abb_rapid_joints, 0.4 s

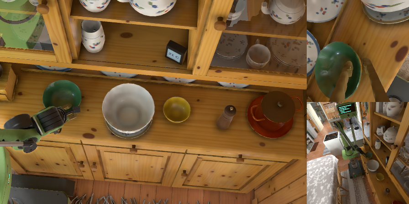R joints -34 2 146 22 68 -7, 385 348 72, 10 48 -87, 62 -72 -32, 26. Torso joints 315. Camera 687 -266 1727, 2 38 -92, 100 8 5
MoveAbsJ [-34.1,1.7,145.8,21.5,68.3,-6.9], vmax, fine, tool0;
g_MoveTo 26.5;
Set_torso [315.2];

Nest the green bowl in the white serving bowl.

MoveAbsJ [-34.7,3.6,147.6,21.3,68.3,-6.4], vmax, fine, tool0;
g_MoveTo 26.0;
